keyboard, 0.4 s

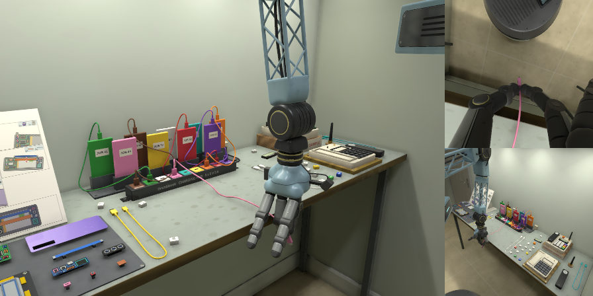R 164 430 722, 3 100 -1, -57 1 -82, 0, tips 0 -11 175, 30 128 153, 0 12 178, -30 128 154. Base. Camera 1231, 0 29 96, 100 0 0

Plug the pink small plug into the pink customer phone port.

> d9 r6 s11 i8 q28 j5
